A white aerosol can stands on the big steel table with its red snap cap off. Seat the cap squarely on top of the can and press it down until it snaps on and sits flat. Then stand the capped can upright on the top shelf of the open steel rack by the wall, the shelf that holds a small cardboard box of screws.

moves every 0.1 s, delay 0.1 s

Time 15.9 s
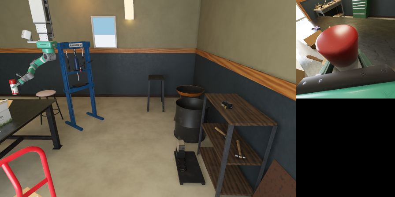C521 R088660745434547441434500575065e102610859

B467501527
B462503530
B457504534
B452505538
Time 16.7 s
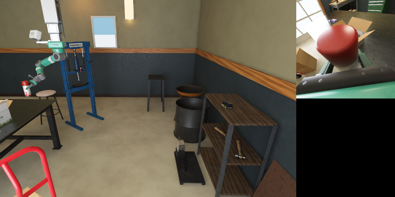C521 R142660729447547429420500560065e132610843

B434518551
B432521553
B431524554
B431528555
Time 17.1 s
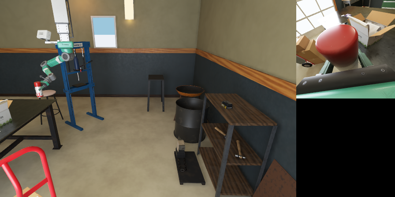C521 R186660719458547422412500547065e158610830

B431531556
B432533556
B434536556
B436539556
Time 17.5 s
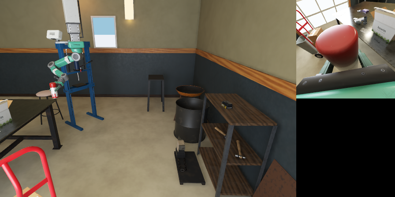C521 R235660711471547416405500532065e190610816

B438541555
B442542553
B447542551
B450542550
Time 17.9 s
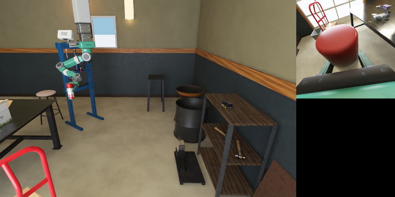C521 R285660706485547413401500517065e224610803

B455541547
B459540545
B465538541
B469535537
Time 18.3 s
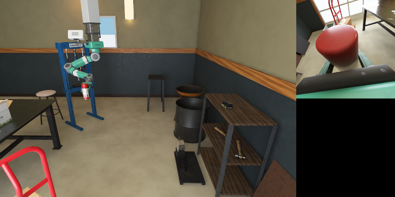C521 R328660704498547412400500503065e254610791

R500499499500499500500 B473532534
B477529531
B481526527
B484522522
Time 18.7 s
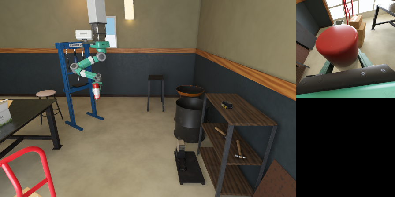C521 R359660704507547412400500492065e275610783

R499499500 B487518517
B491514513
B495509509
hold
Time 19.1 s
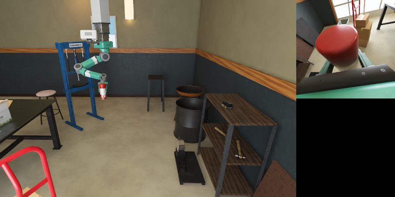C521 R375660705512547412401500486065e287610779

B498502503
B496505505
B494510510
B491516515
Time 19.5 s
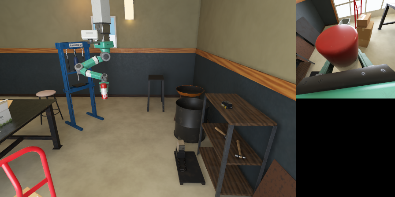C521 R378660705514547413401500485065e290610778

B488521520
B485525525
B483529529
B481535533
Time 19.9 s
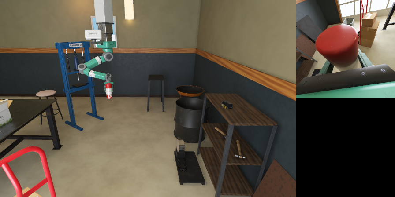C521 R394660706518547413402500480065e302610774

B479540537
B478545540
B477550544
B477555547
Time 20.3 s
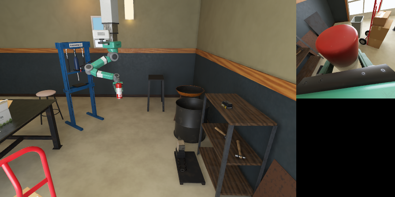C521 R424660709527547416405500469065e325610767

B478559549
B479563552
B480566554
B482569555
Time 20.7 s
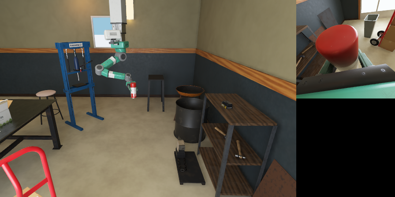C521 R467660715539547421410500456065e360610758

B485573557
B488575557
B490576558
B493576558
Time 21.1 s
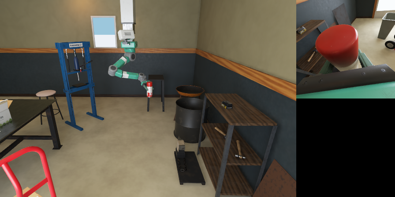C521 R508660723550547427417500444065e402610750

B497575557
B500574557
B503572556
B506570554
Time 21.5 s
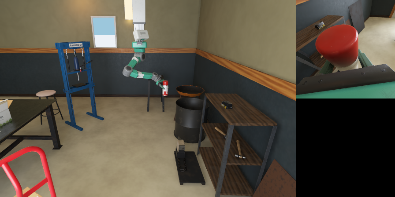C521 R561660737563547438429500429065e447610743

B508567552
B510562549
B512557546
B513553544
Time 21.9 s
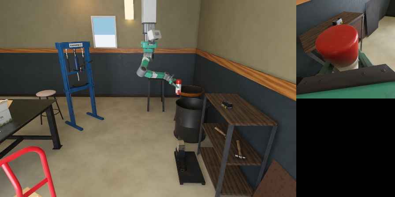C521 R602660751572547448441500419065e487610739

B513547540
B513543537
B513538533
B512532529
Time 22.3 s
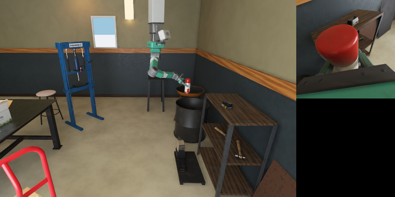C521 R631660762577547457451500413065e519610737

B511527524
B506514520
B501503515
B499498510
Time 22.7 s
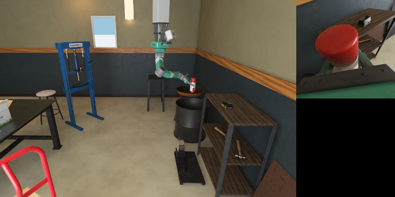C521 R648659770580547463458500409065e537610737

B500499505
hold
hold
hold
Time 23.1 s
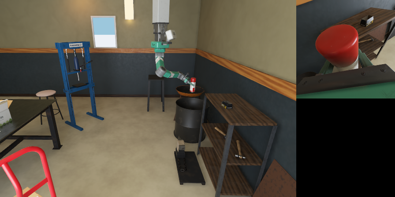C521 R647660772581547465460500408065e538610737

R512499495
R525499490
R540499484
R546499481
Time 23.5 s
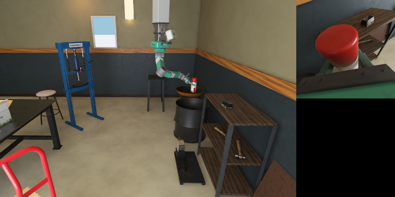C521 R652660770581547465460500408065e541609736

R551499479
R551499478
R552499478
R552498478500499500500
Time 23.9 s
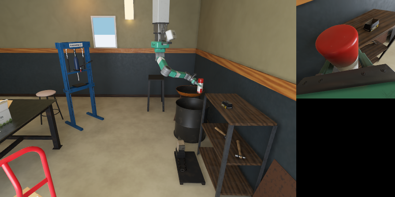C521 R671660763581547465460500408065e554607737

R553498479
R553499478
R552499479
R552498479
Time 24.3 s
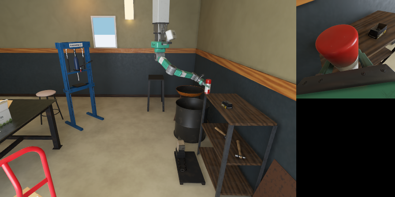C521 R692660754581547465461500408065e569605741

R551498479
R550500479
R542509482
R531519487
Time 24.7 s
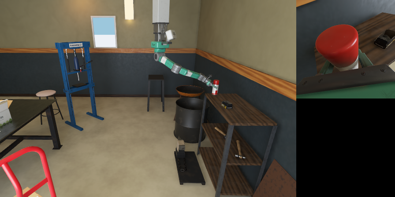C521 R712660746581547466461501408065e585603748

R516525493
R506522497
R501513499
R500505499
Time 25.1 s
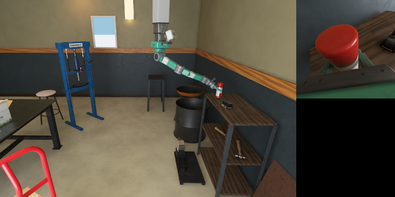C521 R721667742581547466461501408065e593607756

hold
hold
hold
R500501500
R500503500
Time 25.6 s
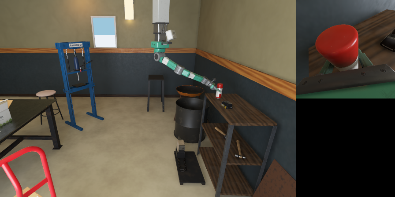C521 R721670742581547465461500408065e594608757

R500505500
R500505500
R500506500
R500506500
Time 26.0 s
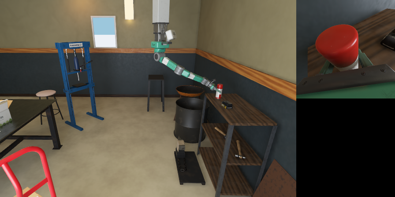C521 R721672742581547465461500408065e594609758

R500505500
R500499500
hold
hold
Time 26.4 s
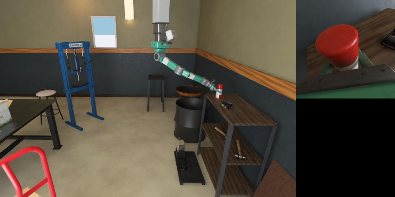C521 R721673742581547465461500408065e594610758

hold
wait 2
R500500500500500500526
hold
hold
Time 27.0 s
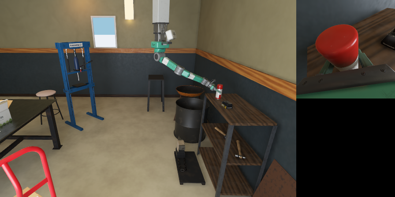C521 R721673742581547465461500408069e594610758

hold
R497500501500500500519
R485498506
R472495512
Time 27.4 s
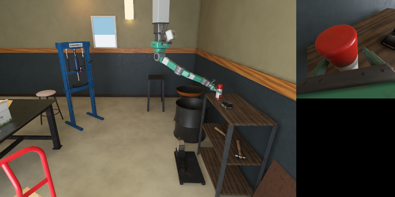C521 R721673742581547465461500408101e594610758

R458491517
R452486521
R448481522
R452477521
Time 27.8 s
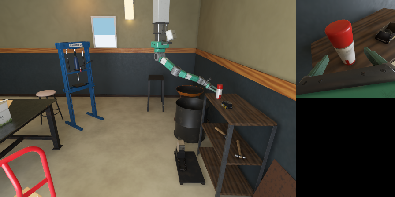C521 R706669748581547465460500408110e580610748

R461478517
R472483512
R485491506
R494497502
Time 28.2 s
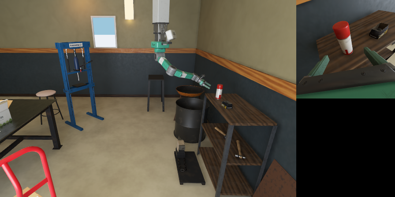C521 R690661755581547465461500408110e567608741

hold
hold
hold
hold
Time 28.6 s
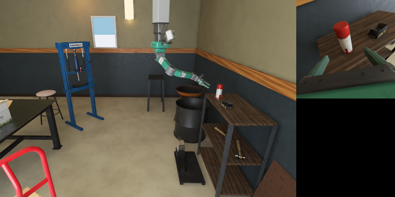C521 R689660756581547465461500408110e566607740

hold
hold
hold
hold
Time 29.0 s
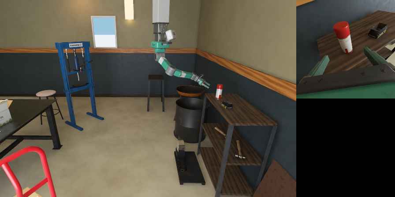C521 R689660756581547465461500408110e566607740

hold
hold
hold
hold
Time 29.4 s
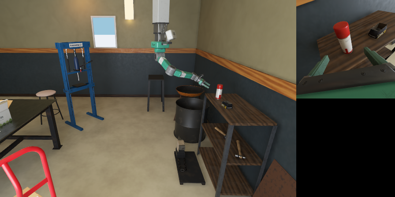C521 R689660756581547465461500408110e566607740

done
